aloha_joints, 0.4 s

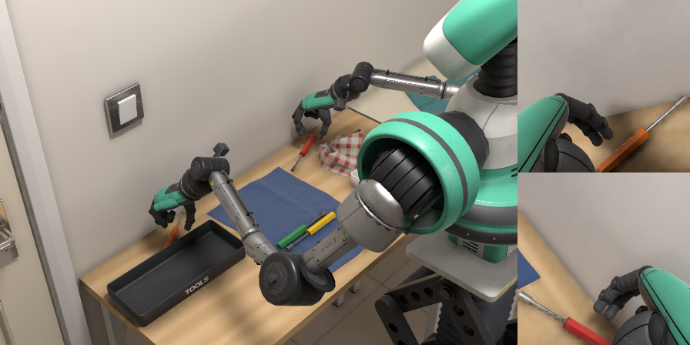R joints 38 33 -41 79 43 -48 5, 600 -179 70, 8 4 -100, 92 38 9, 35, tips 15 22 124, 24 71 126, 6 72 125, -10 40 66, -22 39 59. L joints 27 27 -22 86 8 -72 45, 575 294 71, 0 -1 -100, -90 -43 0, 37, tips 15 -21 124, 23 -72 125, 6 -73 125, -10 -40 66, -22 -39 60. Torso joints 325. Base. Camera -501 1024 1227, 58 -53 -62, -69 -72 -3
[0.465, 0.479, -0.377, 1.504, 0.139, -1.257, 0.788, 0.39, 0.015, -0.021, 0.124, 0.023, -0.072, 0.125, 0.006, -0.073, 0.125, -0.010, -0.040, 0.066, -0.022, -0.039, 0.060, 0.667, 0.584, -0.722, 1.384, 0.756, -0.844, 0.081, 0.36, 0.015, 0.022, 0.124, 0.024, 0.071, 0.126, 0.006, 0.072, 0.125, -0.010, 0.040, 0.066, -0.022, 0.039, 0.059, 0.325, 0.000, 0.000, 0.000]

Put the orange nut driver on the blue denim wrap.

[0.494, 0.438, -0.385, 1.460, 0.073, -1.285, 0.861, 0.26, 0.016, -0.031, 0.122, 0.023, -0.067, 0.124, 0.006, -0.067, 0.124, -0.010, -0.040, 0.064, -0.021, -0.040, 0.058, 0.667, 0.584, -0.722, 1.384, 0.756, -0.844, 0.081, 0.36, 0.015, 0.022, 0.124, 0.024, 0.071, 0.125, 0.006, 0.072, 0.125, -0.010, 0.040, 0.065, -0.021, 0.040, 0.059, 0.325, 0.000, 0.000, 0.000]
